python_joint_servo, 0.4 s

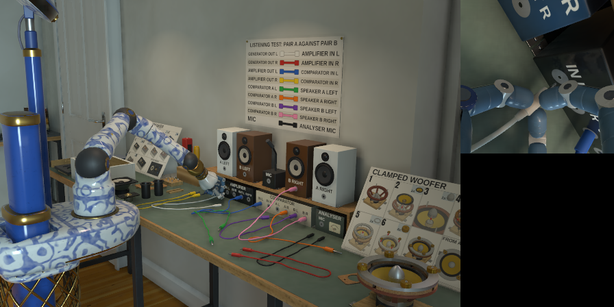R joints -47 67 -48 92 125 21 -21, 724 133 26, 70 1 -71, 37 -86 35, 10, tips 0 -13 132, 9 5 132, -13 8 132. Torso joints 527. Base. Camera -593 -1501 642, 63 75 -20, 77 -64 0
arm.servo_j([-0.822, 1.172, -0.838, 1.603, 2.175, 0.359, -0.365])
arm.gripper.move(0.010)
arm.move_thumb(0.000, -0.013, 0.132)
arm.move_index(0.009, 0.005, 0.132)
arm.move_middle(-0.013, 0.008, 0.132)
torso.move(0.527)
base.move(0.000, 0.000, 0.000)

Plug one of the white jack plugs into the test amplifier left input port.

arm.servo_j([-0.820, 1.185, -0.850, 1.594, 2.187, 0.383, -0.389])
arm.gripper.move(0.000)
arm.move_thumb(0.000, -0.010, 0.130)
arm.move_index(0.008, 0.005, 0.132)
arm.move_middle(-0.009, 0.004, 0.129)
